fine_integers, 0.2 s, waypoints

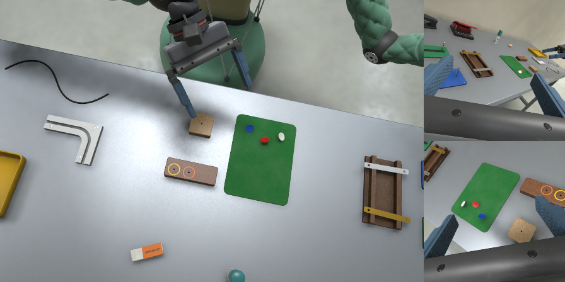R 721 85 141, 53 55 -65, 66 -75 -10, 110. L 587 655 164, 75 -66 -7, -63 -74 25, 110. Camera 1010 85 700, -33 1 -94, -19 98 7
72127,8483,14070,-24047,-8466,-10567,11000,58675,65535,16442,18710,-4486,15847,11000

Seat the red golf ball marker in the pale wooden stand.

72138,16046,9925,-25796,-7967,-9686,5151,58811,65551,16348,18715,-4497,15857,11000
